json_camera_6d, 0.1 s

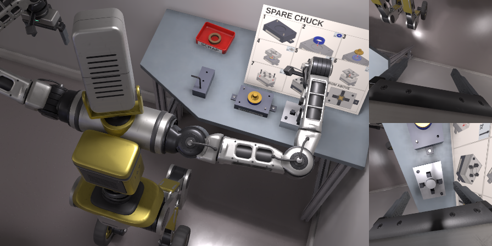R 398 -61 1492, 1 47 88, 33 -83 44, 110. L -449 -289 1497, 2 47 88, -95 -26 17, 110. Base. Camera 1408, -2 -47 -88
{"right": {"position": [0.398, -0.061, 1.492], "rotation": [-0.942, -0.289, 0.169, 0.334, -0.833, 0.442], "gripper": 0.110}, "left": {"position": [-0.449, -0.289, 1.497], "rotation": [-0.311, 0.841, -0.442, -0.950, -0.264, 0.166], "gripper": 0.110}, "base": [0.000, 0.000, 0.000]}

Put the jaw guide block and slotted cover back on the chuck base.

{"right": {"position": [0.403, -0.052, 1.506], "rotation": [-0.942, -0.286, 0.175, 0.335, -0.832, 0.441], "gripper": 0.110}, "left": {"position": [-0.449, -0.289, 1.498], "rotation": [-0.311, 0.841, -0.442, -0.950, -0.265, 0.166], "gripper": 0.110}, "base": [0.000, 0.000, 0.000]}
